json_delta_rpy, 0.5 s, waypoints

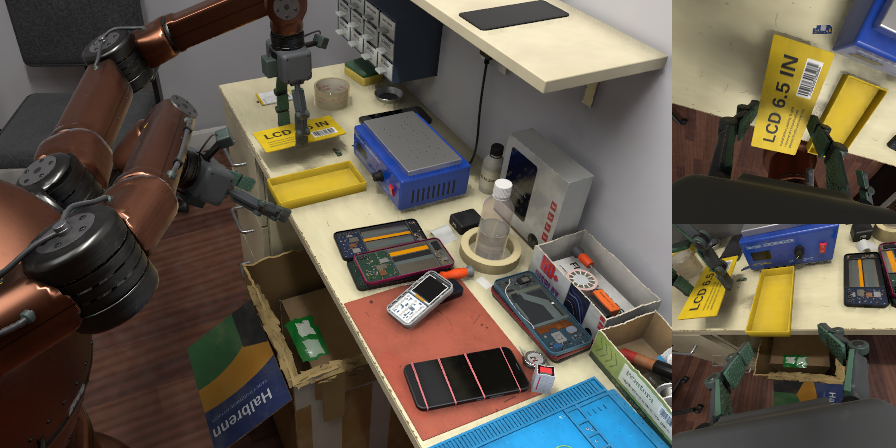R 319 519 38, 38 65 -66, 87 -49 2, 110. L 280 718 70, 1 -1 -100, 75 -66 1, 84. Camera 792 -261 722, -30 71 -64, 92 39 0

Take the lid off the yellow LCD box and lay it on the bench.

{"right": {"position": {"x": 77.0, "y": -115.9, "z": 37.8}, "rotation": {"roll": 2.3, "pitch": -0.9, "yaw": -0.7}}, "left": {"position": {"x": -30.0, "y": 53.9, "z": -50.1}, "rotation": {"roll": 0.7, "pitch": 0.5, "yaw": 2.2}, "grip": 0.56}}
